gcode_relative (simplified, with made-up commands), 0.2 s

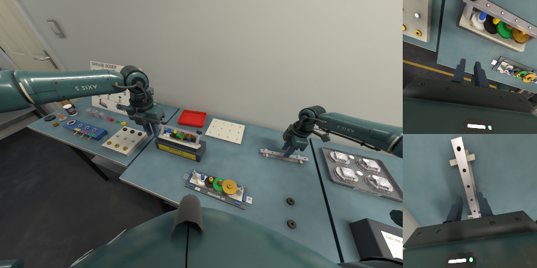R 474 -429 45, 0 1 -100, -95 32 0, 34. L 497 154 182, 0 0 -100, -30 -95 0, 21. Base. Camera 111 -6 543, 71 -5 -70, -7 -100 0

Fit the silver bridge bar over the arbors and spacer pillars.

T1 G91 G1 X0.2 Y0.0 Z-0.6
